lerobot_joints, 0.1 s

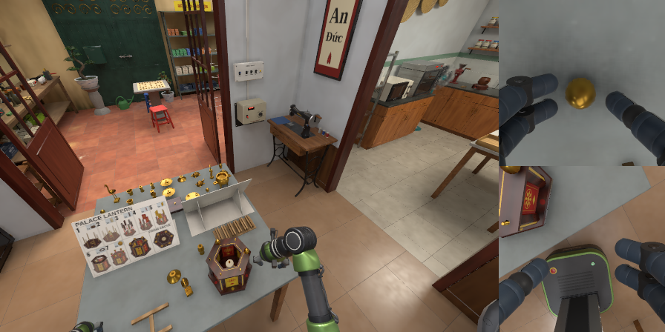R joints -5 -3 121 38 -99 109, 463 -127 1097, 17 -2 -99, -9 -100 0, 53, tips 0 -36 145, 12 35 146, -12 34 146. L joints 60 6 66 41 -58 101, 348 559 830, 0 0 -100, 100 -2 0, 38, tips 0 28 145, 12 -27 146, -12 -27 146. Torso joints 822. Base. Head -6 38. Camera 119 -8 1841, 78 -9 -61, -11 -99 0
{"right_j1.pos": -4.5, "right_j2.pos": -2.9, "right_j3.pos": 121.3, "right_j4.pos": 38.0, "right_j5.pos": -98.7, "right_j6.pos": 108.8, "right_grip.pos": 42, "right_thumb_x.pos": 0.0, "right_thumb_y.pos": -35.6, "right_thumb_z.pos": 145.2, "right_index_x.pos": 11.5, "right_index_y.pos": 34.6, "right_index_z.pos": 146.5, "right_middle_x.pos": -11.5, "right_middle_y.pos": 34.4, "right_middle_z.pos": 146.3, "left_j1.pos": 59.9, "left_j2.pos": 6.2, "left_j3.pos": 65.9, "left_j4.pos": 41.4, "left_j5.pos": -57.9, "left_j6.pos": 100.8, "left_grip.pos": 30, "left_thumb_x.pos": 0.0, "left_thumb_y.pos": 28.2, "left_thumb_z.pos": 145.4, "left_index_x.pos": 11.5, "left_index_y.pos": -27.2, "left_index_z.pos": 146.2, "left_middle_x.pos": -11.5, "left_middle_y.pos": -26.9, "left_middle_z.pos": 146.4, "t1.pos": 822.3, "forward.pos": 0.0, "left.pos": 0.0, "turn_left.pos": 0.0, "pan.pos": -6.3, "tilt.pos": 37.8}

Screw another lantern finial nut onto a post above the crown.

{"right_j1.pos": -4.5, "right_j2.pos": -2.9, "right_j3.pos": 121.3, "right_j4.pos": 38.0, "right_j5.pos": -98.7, "right_j6.pos": 108.8, "right_grip.pos": 42, "right_thumb_x.pos": 0.0, "right_thumb_y.pos": -35.6, "right_thumb_z.pos": 145.3, "right_index_x.pos": 11.5, "right_index_y.pos": 34.9, "right_index_z.pos": 146.5, "right_middle_x.pos": -11.5, "right_middle_y.pos": 34.7, "right_middle_z.pos": 146.3, "left_j1.pos": 59.9, "left_j2.pos": 6.8, "left_j3.pos": 63.6, "left_j4.pos": 42.2, "left_j5.pos": -56.6, "left_j6.pos": 99.4, "left_grip.pos": 30, "left_thumb_x.pos": 0.0, "left_thumb_y.pos": 27.8, "left_thumb_z.pos": 144.9, "left_index_x.pos": 11.5, "left_index_y.pos": -27.1, "left_index_z.pos": 146.1, "left_middle_x.pos": -11.5, "left_middle_y.pos": -27.5, "left_middle_z.pos": 146.3, "t1.pos": 822.3, "forward.pos": 0.0, "left.pos": 0.1, "turn_left.pos": 0.0, "pan.pos": -6.3, "tilt.pos": 37.8}
